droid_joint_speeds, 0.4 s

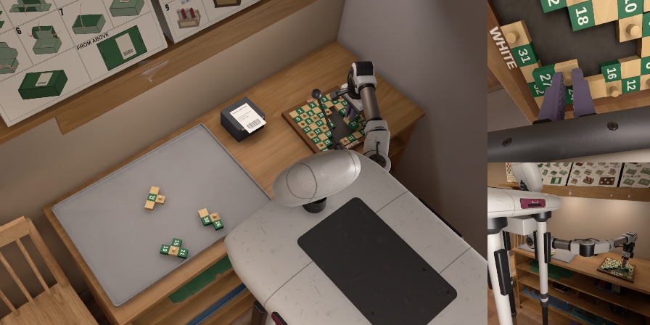R joints 94 92 -85 60 -90 96 -117, 528 -589 71, 0 0 -100, 99 -12 0, 10. Torso joints 561. Base. Camera -209 531 1593, 44 -37 -82, -62 -78 3

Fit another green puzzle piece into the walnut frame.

[0.00, -0.04, -0.02, 0.02, -0.02, -0.04, -0.01, 1.00, 0.000, 0.000, 0.000, 0.000]
